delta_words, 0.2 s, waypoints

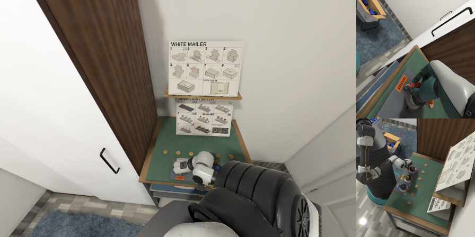R -1 699 304, -4 97 25, -100 -4 0, 0, tips 16 36 124, 17 57 126, 6 41 73, -10 43 56, -22 42 51. Base. Head -43 42. Camera 754, -1 67 74, 100 2 0

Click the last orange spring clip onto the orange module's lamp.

R down 4 open 1t503527488i504473487m500500500r500500500l500500500 B500500500
